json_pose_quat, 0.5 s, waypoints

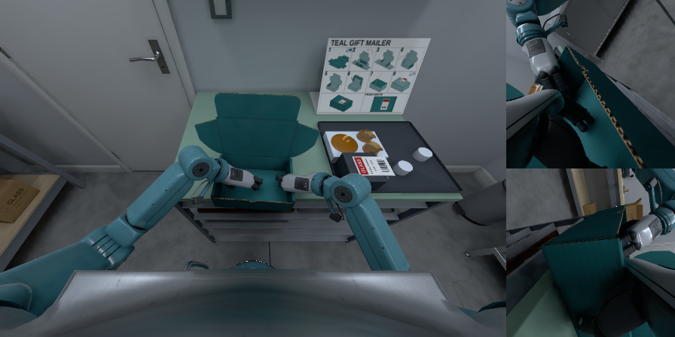R 420 -122 27, 61 -1 -80, 8 100 5, 9, tips 15 34 123, 22 57 124, 5 59 124. L 401 34 19, 26 0 -97, 1 100 0, 66, tips 15 -6 124, 21 -88 125, 4 -87 126. Base. Head 0 56. Camera 127 0 541, 56 0 -83, 0 -100 0
{"right": {"position": [0.420, -0.122, 0.027], "rotation": [0.319, 0.045, 0.947, 0.010], "gripper": 0.009, "thumb": [0.015, 0.034, 0.123], "index": [0.022, 0.057, 0.124], "middle": [0.005, 0.059, 0.124]}, "left": {"position": [0.401, 0.034, 0.019], "rotation": [0.132, 0.006, 0.991, 0.000], "gripper": 0.066, "thumb": [0.015, -0.006, 0.124], "index": [0.021, -0.088, 0.125], "middle": [0.004, -0.087, 0.126]}, "base": [0.000, 0.000, 0.000], "head": [0.001, 0.980]}

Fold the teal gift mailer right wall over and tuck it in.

{"right": {"position": [0.423, -0.122, 0.016], "rotation": [0.377, 0.040, 0.925, 0.011], "gripper": 0.000, "thumb": [0.014, 0.038, 0.122]}, "left": {"position": [0.400, 0.038, 0.003], "rotation": [0.126, 0.009, 0.992, 0.029], "index": [0.025, -0.088, 0.126]}, "head": [0.004, 0.978]}
